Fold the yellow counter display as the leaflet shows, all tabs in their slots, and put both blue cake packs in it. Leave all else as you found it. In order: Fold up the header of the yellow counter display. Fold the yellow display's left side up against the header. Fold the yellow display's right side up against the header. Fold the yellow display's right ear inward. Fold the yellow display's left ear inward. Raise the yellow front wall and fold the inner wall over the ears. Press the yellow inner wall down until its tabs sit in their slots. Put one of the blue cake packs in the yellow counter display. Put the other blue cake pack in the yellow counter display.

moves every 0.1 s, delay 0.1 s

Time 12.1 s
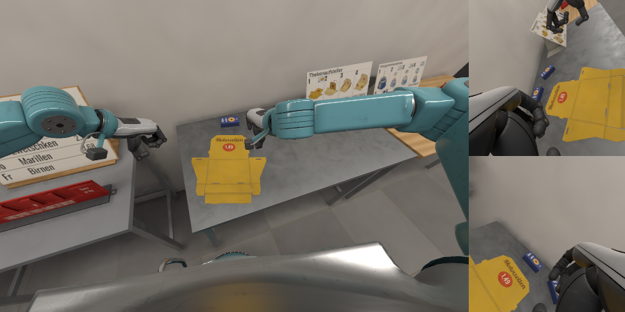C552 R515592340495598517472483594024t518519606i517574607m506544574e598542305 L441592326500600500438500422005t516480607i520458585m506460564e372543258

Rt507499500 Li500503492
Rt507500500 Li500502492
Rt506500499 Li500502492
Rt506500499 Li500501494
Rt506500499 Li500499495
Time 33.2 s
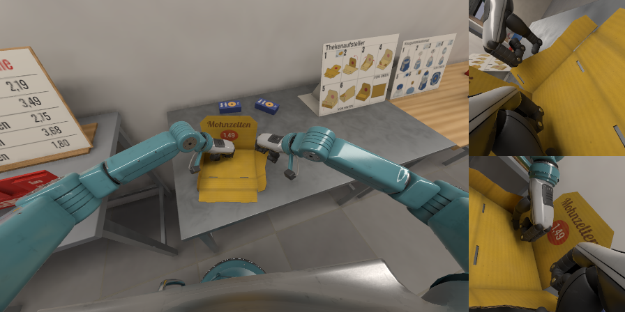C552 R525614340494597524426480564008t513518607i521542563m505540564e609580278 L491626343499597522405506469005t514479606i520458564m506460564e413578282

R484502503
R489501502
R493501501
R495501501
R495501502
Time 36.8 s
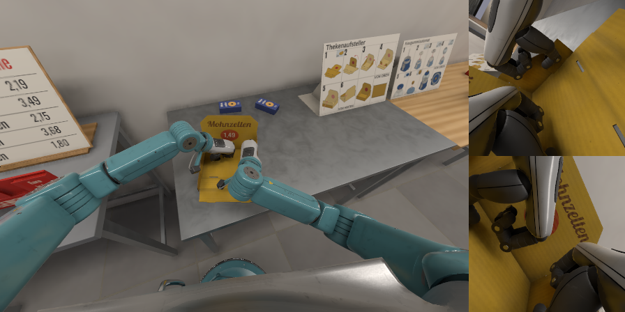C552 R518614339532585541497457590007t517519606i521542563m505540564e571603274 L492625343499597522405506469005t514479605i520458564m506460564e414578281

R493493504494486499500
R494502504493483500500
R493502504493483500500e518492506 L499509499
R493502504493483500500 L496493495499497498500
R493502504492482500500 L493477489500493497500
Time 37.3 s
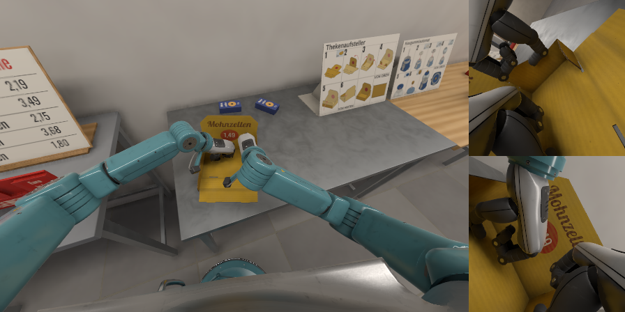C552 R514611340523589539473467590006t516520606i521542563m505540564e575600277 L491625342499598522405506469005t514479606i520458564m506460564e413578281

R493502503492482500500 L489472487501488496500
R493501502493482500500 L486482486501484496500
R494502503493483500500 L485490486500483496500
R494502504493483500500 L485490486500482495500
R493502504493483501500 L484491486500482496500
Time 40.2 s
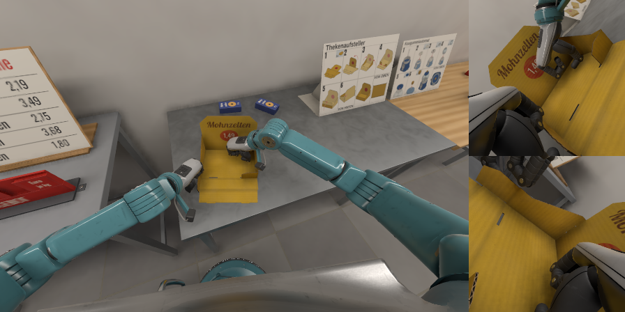C552 R503625344500599514410494544006t515520606i521542563m505540564e584588289 L471619318499596529465527410006t516480606i520458564m506460564e398594250

L524501516507485505500
L516501521507485505500
L510502524507486506500
L502502528508487507500
L495503530508488507500
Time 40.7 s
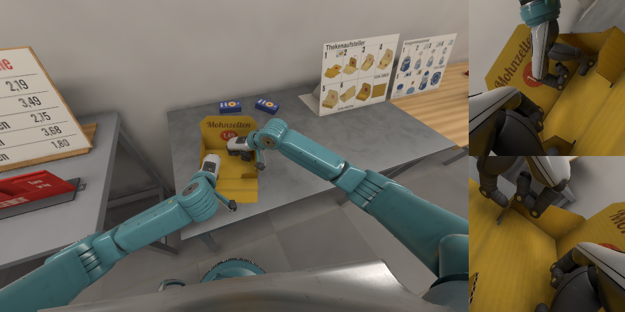C552 R503625344500599514410494544005t515521606i521542563m505540564e584588289 L481619326480591537486535407006t516480606i520458564m506460564e421602258

L487502528505492505500
L483501523502496503500e495494509
L484501515e489494506
L488501509
L493501504
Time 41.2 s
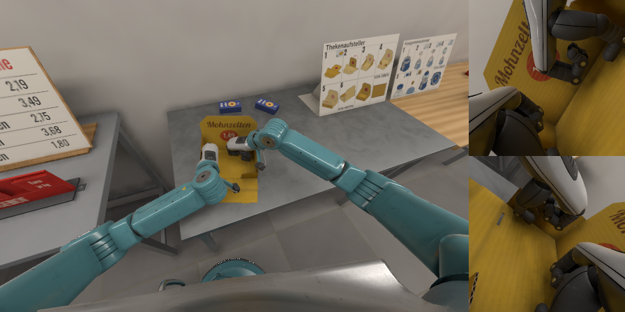C552 R503625344500599514410494544005t515521606i521542563m505540564e584588289 L475619338468585541495542409006t516480606i520458564m506460564e424600263

L497501502
hold
hold
L502484500499501500500
L506469496497502499500
L511475487492504496500
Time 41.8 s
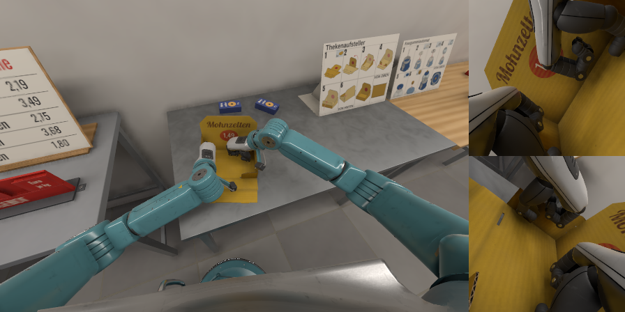C552 R503625344500599514410494544005t515521606i521542563m505540564e584588289 L473617339468586541495541409006t517480606i520458564m506460564e423600263

L513492479487505494500
L514500475485506494500
L515501475485506494500e506502500
L516503474485505493500e507502499
L516505472485504493500
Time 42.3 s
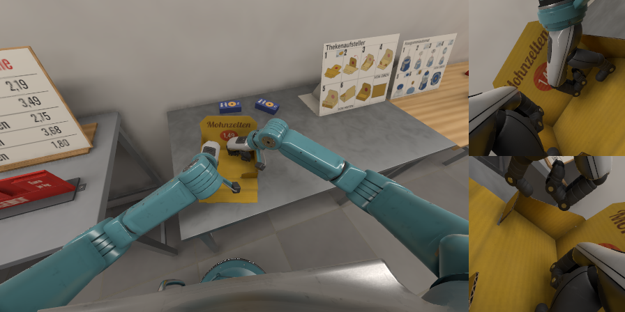C552 R503625344500599514410494544005t515521606i521542563m505540564e584588289 L481611327480595525489523403006t516480606i520458564m506460564e426600264

L517508468484502493500
L518510466484501493500
L519513465484500493500
L518516467485500494500
L513524477489500496500
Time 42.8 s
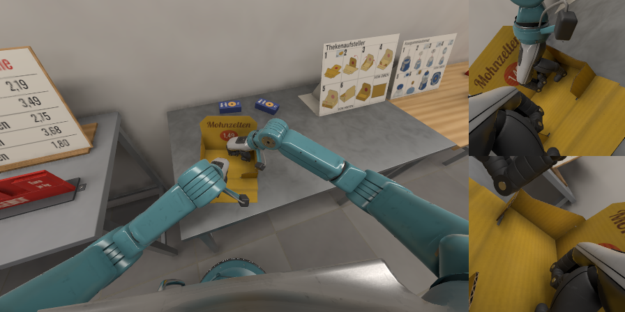C552 R503625344500599514410494544005t515521606i521542563m505540564e584588289 L490615308493600498486497401006t516480606i520458564m506460564e433604259

L507530489493500497500
L503522497
hold
hold
L499501501
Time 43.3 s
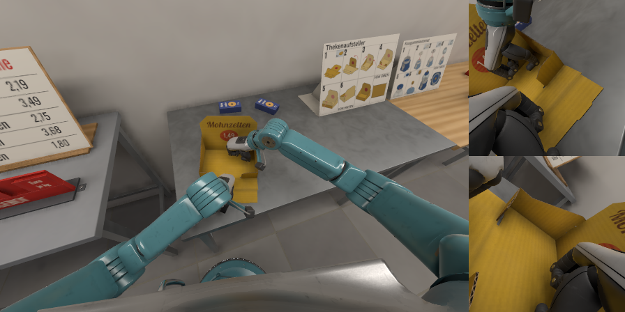C552 R503625344500599514410494544005t515521606i521542563m505540564e584588289 L495625301498599486486486402006t516480606i520458564m506460564e435607253

L499502501
L500507503
L500511504
L500509506
L499505507
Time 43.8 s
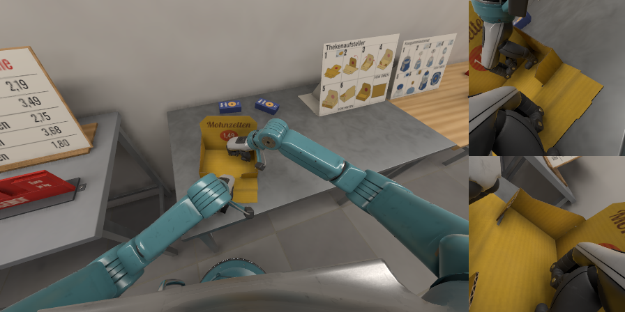C552 R503625344500599514410494544005t515521606i521542563m505540564e584588289 L495627301498599487486487402006t516480606i520458564m506460564e434608252

L499505509
L499504508
L499503507503499500500
L499501506506499500500e493500499
L499500505507500499500
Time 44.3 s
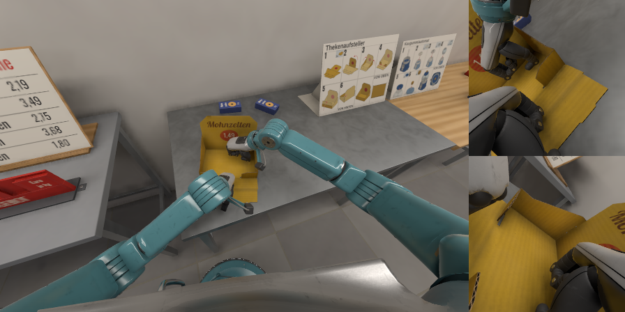C552 R503625344500599514410493544005t514521606i521542563m505540564e584588289 L495627304499599487486487402008t517482607i520458564m506460564e434607253

L499498505508500499500
L499496505509500499500
L499494504510500499500
L500493503510500499500
L500492504510500499500
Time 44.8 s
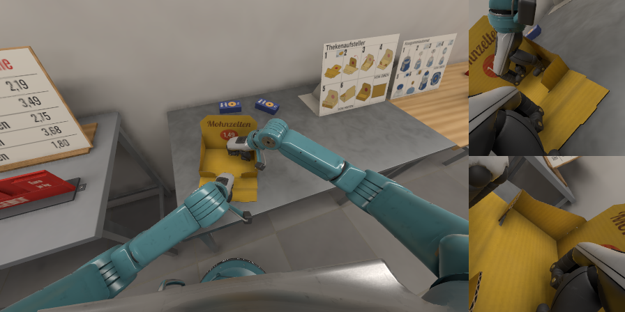C552 R503625344500599514410493544005t514521605i521542563m505540564e584588289 L494625304500600502485502401008t516482608i520458564m506460564e430608251

L500491505509500498500
L500490505510500498500
L500490505510499499500
L500490506509499499500
L500487510507500499500
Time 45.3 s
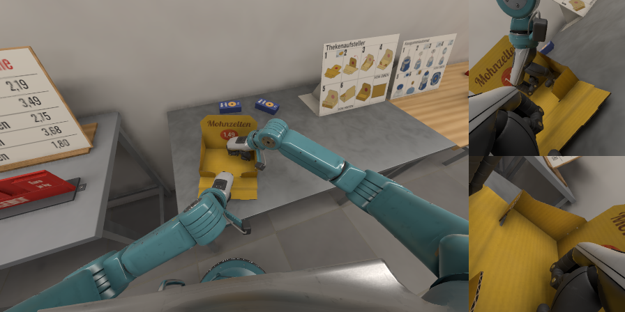C552 R503625344500599514410493544005t513521605i521542563m505540564e584588289 L494620305503598519486519403008t516482607i520458564m506460564e427608248

L500485513
L500489511502500499500
hold
hold
hold
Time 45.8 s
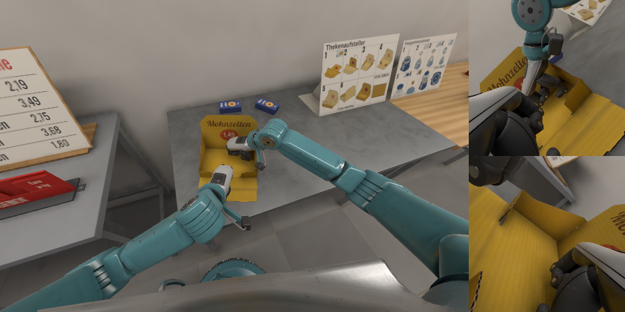C552 R503625344500599514410493544005t514521605i521542563m505540564e584588289 L495615309504597525486526404006t516480606i520458564m506460564e428607250

L500501497493500501500e505499507
L500503493487500502500
L501503491484500503500
L501503491484500503500
L500504491484500503500
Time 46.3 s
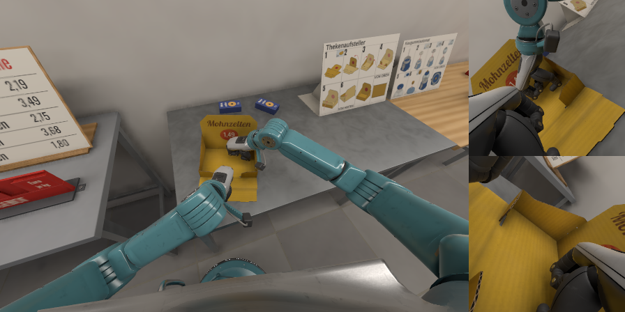C552 R503625344500599514410493544005t514521605i521542563m505540564e584588289 L495616305502599511486511402006t516480606i520458564m506460564e431607252

L500508491484500502500
L500519494488500502500
L500527499492500501500
L500520501
L500508501
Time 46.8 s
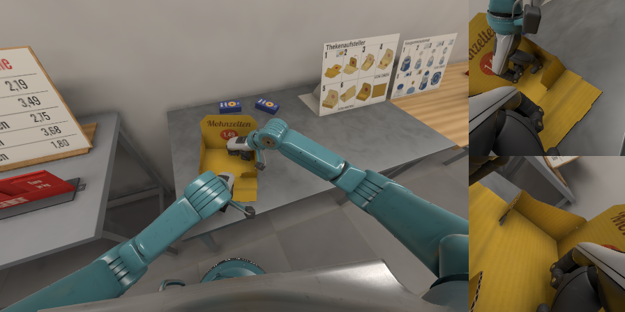C552 R503625344500599514410493544005t514521605i521542563m505540564e584588289 L495623301498599487486487402006t516480606i520458564m506460564e436607253

L500502501500500500500
hold
hold
L499503502
L499506503500501500500
L498509504
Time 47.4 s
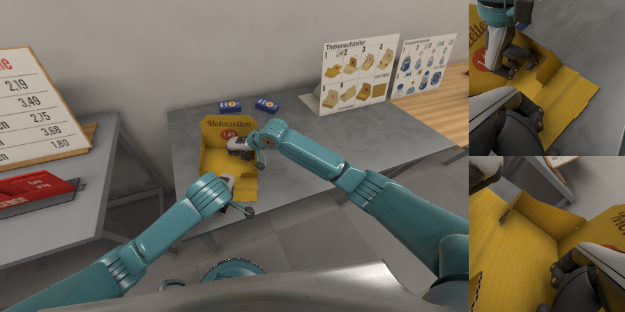C552 R503625344500599514410493544005t514521605i521542563m505540564e584588289 L494625301498599486486486402006t516480606i520458564m506460564e435608252

L498508505500501500500
L499505506
L499504507
L500504508
L500503508
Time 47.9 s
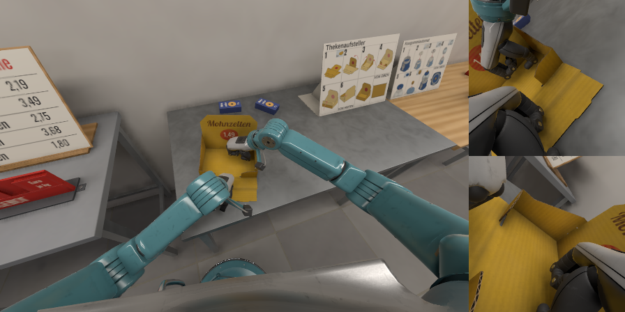C552 R503625344500599514410493544005t514521605i521542563m505540564e584588289 L494627303498599486484486402006t516480606i520458564m506460564e435608252

L499501506503500500500
L499499504506500499500
L499498503507500499500
L499496503507500499500e492499498
L499495503508500499500
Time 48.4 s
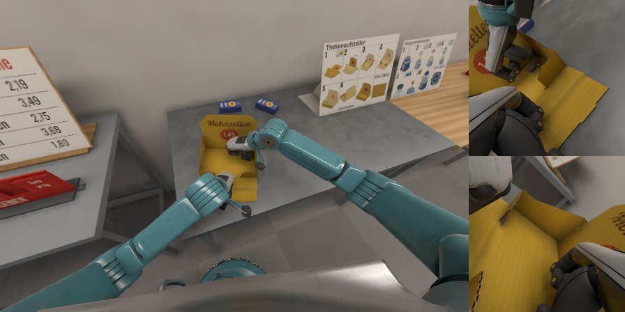C552 R503625344500599514410493544005t513521605i521542563m505540564e584588289 L494626304499600492484492402007t517482607i520458564m506460564e433608251

L499493503510500499500
L500493503510500498500
L500493503510500498500
L500492504509500499500
L500491504509500499500
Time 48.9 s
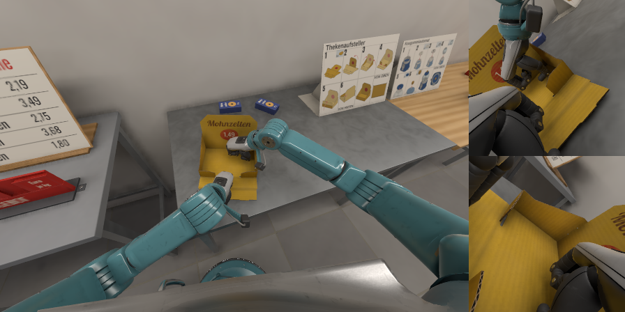C552 R503625344500599514410493544004t513521605i521542563m505540564e584588289 L494623305501600509484509402007t517482607i520458564m506460564e429608249

L499491505510500498500
L499490505509500498500
L500487508507500499500
L500485511
L500489510502499500500
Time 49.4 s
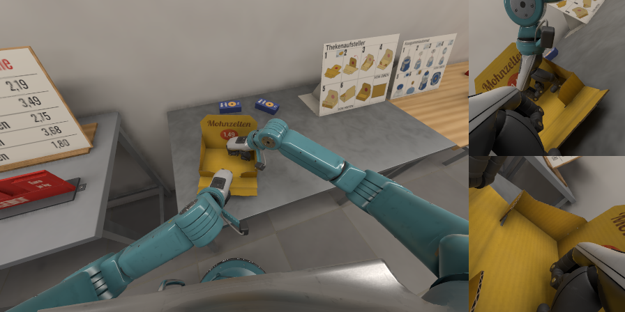C552 R503625344500599514410493544004t513522605i521542563m505540564e584588289 L494617307504597524484524404007t517481607i520458564m506460564e427608247

hold
hold
hold
L500495510
L499489517500501500500e501494516
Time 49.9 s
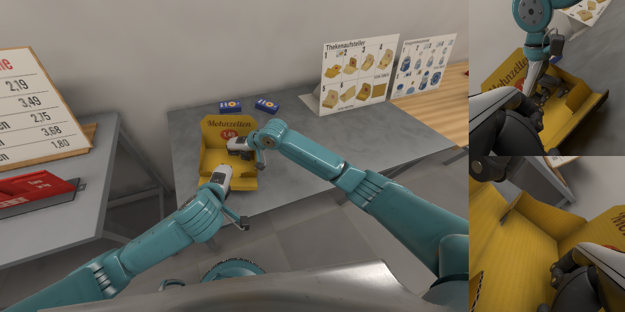C552 R503625344500599514410493544004t513522605i521542563m505540564e584588289 L494614309504597525485526405007t517481607i520458564m506460564e428608249

L494487521500502500500e496492518
L488489522500503500500e489492514
L483492522500505500500
L481495522500506500500
L480497521500506499500
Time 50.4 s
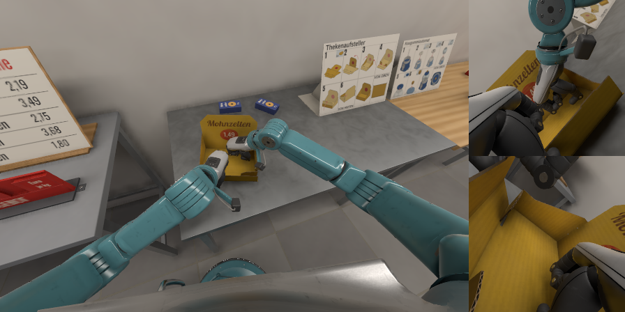C552 R503625344500599514410493544004t513522605i521542563m505540564e584588289 L490609318505597525480526405006t517481606i520458564m506460564e424604256

L482498520500505499500
L489501522499503500500
L496506525498502501500
L500511524497501501500
L500514519496500501500
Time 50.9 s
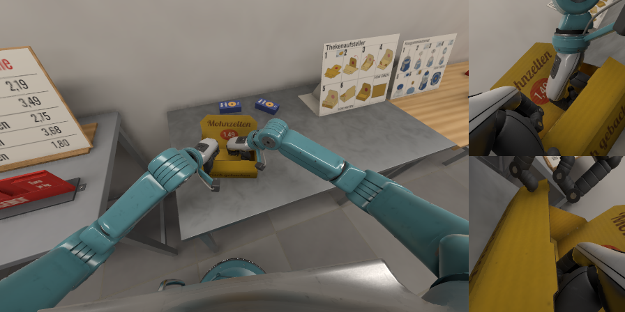C552 R503625344500599514410493544004t513522605i521542563m505540564e584588289 L483609329506597523473524407006t517480606i520458564m506460564e418600260

L500510512
hold
hold
hold
hold
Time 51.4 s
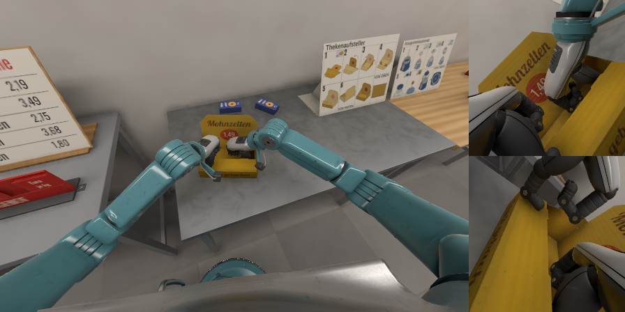C552 R503625344500599514410493544004t513522605i521542563m505540564e584588289 L483612334506598520473521406006t517480606i520458564m506460564e419599263

R502490500
R504468499499502501500
R510451497498506503500
R519452491495511504500e519485504
R525455488494514505500
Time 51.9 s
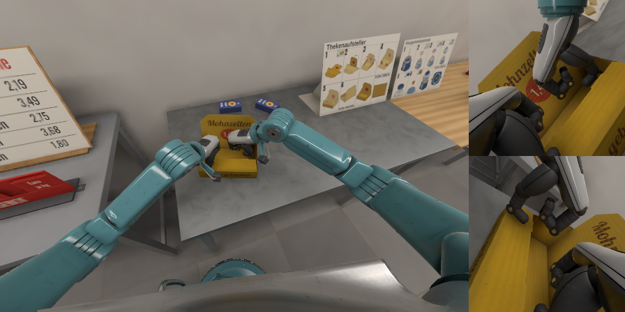C552 R505614343499599512412493547006t516520606i521542563m505540564e587585290 L483612334506598520473521406006t517480606i520458564m506460564e419599262

R526460488493514504500
R517475492495510503500
R506491497
hold
R500500500
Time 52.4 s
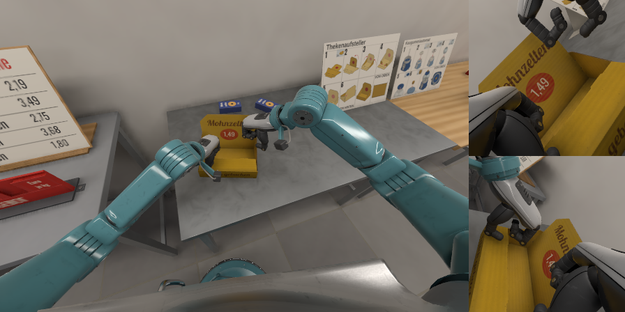C552 R514598338494600505423492563006t516520606i521542563m505540564e595580290 L483612334506598520473521406005t516480606i520458564m506460564e419599262

hold
Rt502500501
Rt501499503i500495512m500499504
Rt498494510i500500540m500500523
Rt496483516i501530559m499526552
Rt499473513i500563547m499559554
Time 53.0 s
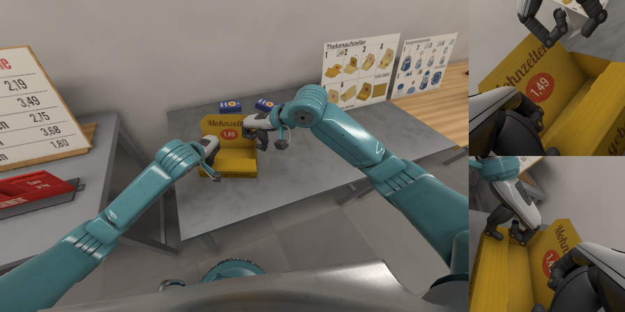C552 R514598338494600505423493563004t517518611i521535579m505538571e595580290 L483612334505598520473521406005t516480606i520458564m506460564e419599262

Rt500476506i500559521m499557535
Ri500538500m500537510
Ri500515497m500519500
Rt500497499
Rt500498500
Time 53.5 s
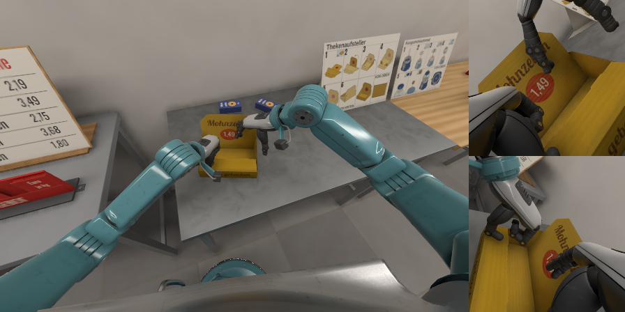C552 R514598338494600505423493563096t515490623i521604625m504599626e595580290 L483612334505598520473521406005t516480606i520458564m506460564e419599262

hold
Rm500501500
hold
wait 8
R498502494499507502500t500507502i500497501m500497500
R496503488499515505500t500513502i500491501m500492500
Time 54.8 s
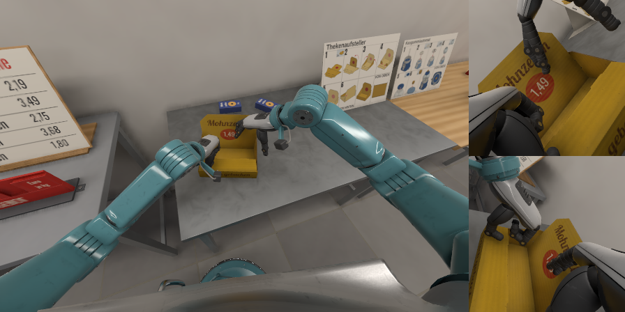C552 R514598338494600505423493563096t515488623i521604625m504606625e595580290 L483612334505598520473521406005t516480606i520458564m506460564e419599262

R496503485499518506500t500515501i500488500m500488500
R496503485499518506500t500511500i500490500m500488500
R496503486498518506500t500509499i500491499m500488500
R496503486498518506500t500510500i500489500m500488500
R496503485498518506500t500513500i500489500m500488500
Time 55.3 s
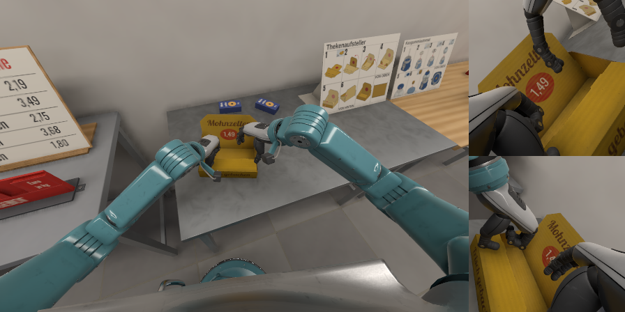C552 R512599331485599505447488584070t515505625i521590626m504591625e594587285 L483612334506598520473521406005t516480606i520458564m506460564e419599262

R495504485499518506500t500512500i500488500m500488500
R495504485499518506500t500510500i500489500m500488500
R496504485498518505500t500501500i500498500m500499500
R496508486498517505500t501510498i500492499m500496499
R496514488499514505500t500502500i500498500m500497500
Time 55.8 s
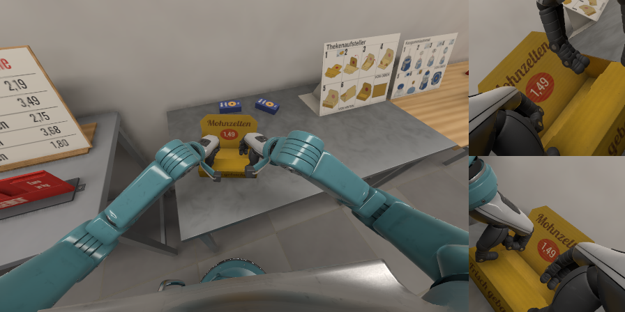C552 R509601323476597509479486597039t515520625i521574625m504574625e587595278 L483612334505598520473521406005t516480606i520458564m506460564e419599262

R498520494500509503500t500506499i500495499m500496499
R499524499t501513497i500490498m500494499
R500524503t500498500i500501500m500499500
R500522505t500495501m500501501
R501522505
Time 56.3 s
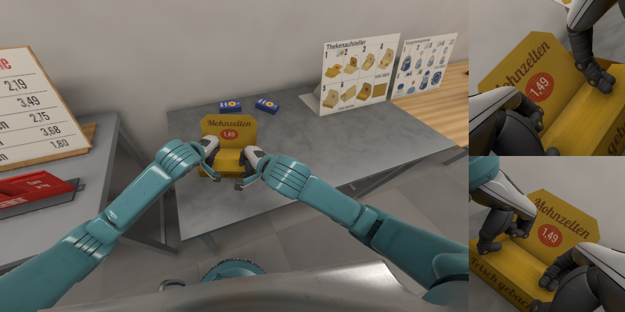C552 R508610320473596512494486599021t516531623i521565624m504569624e586601271 L483612334505598520473521406005t516480606i520458564m506460564e419599262

R501521503m499503502
R500514501499500500500e504499497
R500506500
Rm500499500
hold
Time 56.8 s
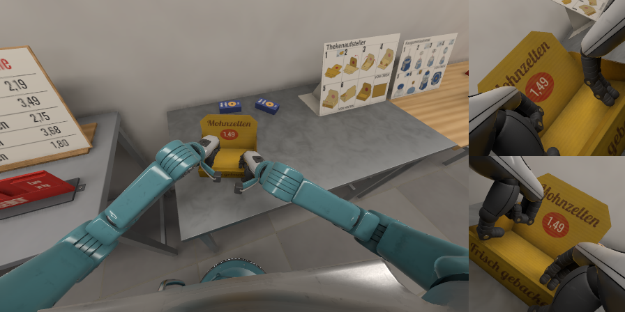C552 R508618322473596512494486599034t515523624i521571625m504573626e588601268 L483612334505598520473521406006t516480606i520458564m506460564e419599262

R500501500499500499500t500503500i500498500 L499498500
R499503501496502496500t500505500i500496500m500498499 L493484499
R498504502493503492500 L485470497
R498504502492504491500t500501500i500501500 L474469497498499500500e482487508
R499505502493504491500t501506499i500499500m500497500 L466475497497497501500
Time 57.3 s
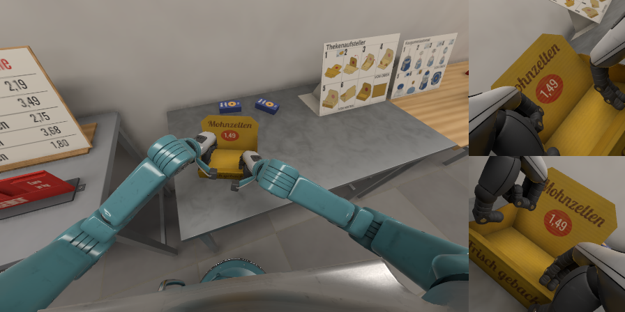C552 R508619322479597507495491600030t515525624i521568625m504572625e584601271 L480606333505598520473521406006t516480606i520458564m506460564e417597263

R500505501495504494500 L462481497497496501500
R500502499498504497500t500507498i500496499 L460484497497496501500
R500501499500505499500t500508498i500495499m500497499 L459485498497496501500
R500501499500505500500t500508498i500494499m500497499 L462487498497497501500
R500501499500504500500i500494499m500496499 L476492498
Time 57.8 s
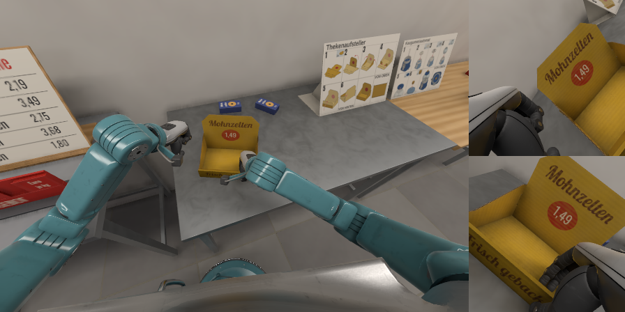C552 R508620322488599502503498600026t515528624i521568625m504570625e577602274 L460595332503599516479516404006t516480606i520458564m506460564e405591263

R500501498500504500500t501508498i500494498 L491497499499499500500
R500501498500504500500t502509498i500494498m500497499
R500500499500504500500t502509498i499494498m500497499
R500500499500504500500t502508498i499494499m500496499
R499500499500504500500t501508498i499492498m500496499
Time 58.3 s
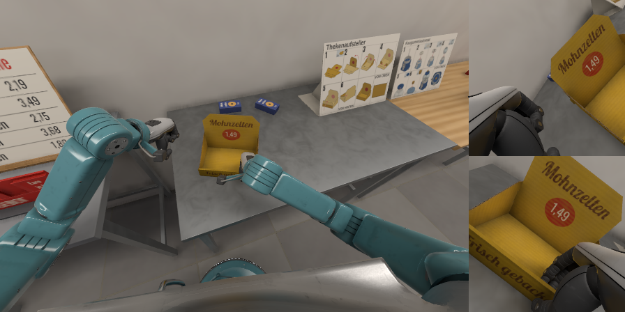C552 R508620321488599503510499599017t515533623i521564624m504566624e575603273 L454593331503599514480514403006t516480606i520458564m506460564e401589262

R500500499500503500500t501509498i500492498m500496499
Rt501511497i500491498m500496499
R500500500t502512497i500491498m501495499
Rt502513496i500489497
Rt502515495i500488496m500494498
